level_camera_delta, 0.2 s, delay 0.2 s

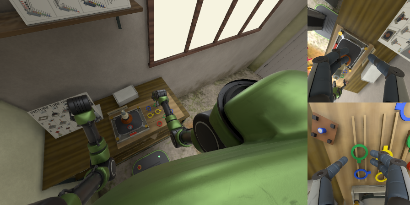R 24 870 531, 0 100 0, 47 0 -88, 54, tips 0 -36 146, 12 35 147, -12 35 147. L -373 606 268, 0 100 0, -78 0 62, 46, tips 0 31 145, 12 -31 147, -12 -31 146. Base. Camera 1730, 0 85 52, 100 0 0

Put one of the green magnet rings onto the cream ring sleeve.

R501528499500500500501t500500500i500500500m500500500 L500500500500500500501t500500500i500500500m500499500 B500500500
